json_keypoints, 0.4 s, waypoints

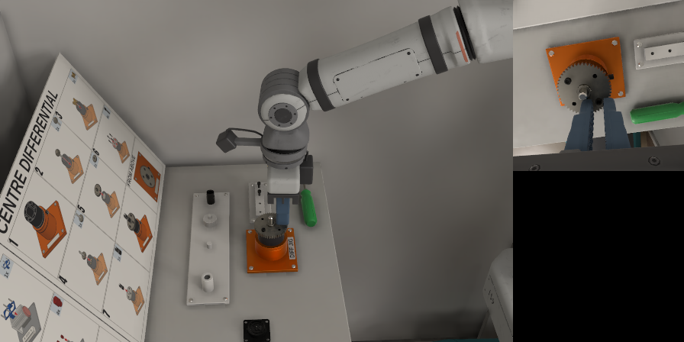R 563 -47 78, 0 0 -100, -4 -100 0, 10. Base. Camera 595 675 794, 1 -76 -65, -100 0 -2
{"arm": {"points": [562.2, -46.8, 198.2, 563.1, -31.6, 78.2, 561.9, -61.8, 78.2]}, "base": [0.0, 0.0, 0.000]}

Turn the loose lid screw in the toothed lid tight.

{"arm": {"points": [564.9, -52.9, 198.1, 549.8, -39.1, 78.1, 580.3, -65.6, 78.1]}}
